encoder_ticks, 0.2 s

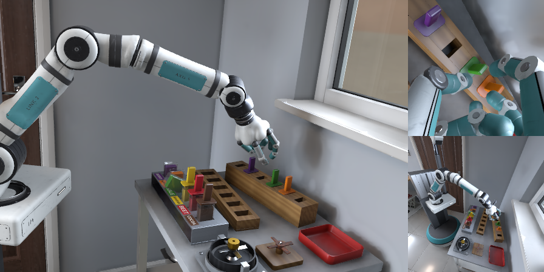R joints -14 29 79 19 39 58, 764 236 169, 48 34 -81, 57 -82 0, 27, tips 0 -21 146, 37 -12 147, 13 18 147, -13 18 147, 20 7 93. Torso joints 509. Base. Camera 627 -880 559, -5 95 -30, 99 7 8
1883,2378,2952,2265,2491,2708,27,0,-21,146,37,-12,147,13,18,147,-13,18,147,20,7,93,509,0,0,2048

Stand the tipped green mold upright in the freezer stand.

1880,2462,2842,2273,2516,2695,28,0,-21,147,38,-12,147,13,18,148,-13,18,147,20,6,94,509,0,0,2048
